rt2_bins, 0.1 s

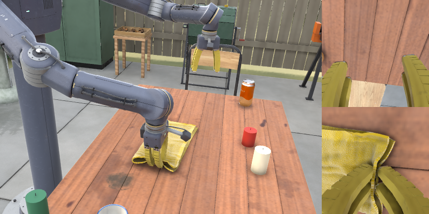R 738 -170 757, -3 18 -98, 16 -97 -18, 3. L 699 350 923, 0 0 -100, -87 -50 0, 81. Camera 1113 -926 1370, -40 81 -44, 89 46 4

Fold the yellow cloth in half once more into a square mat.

0 128 129 134 128 128 128 251 128 128 128 128 128 128 70
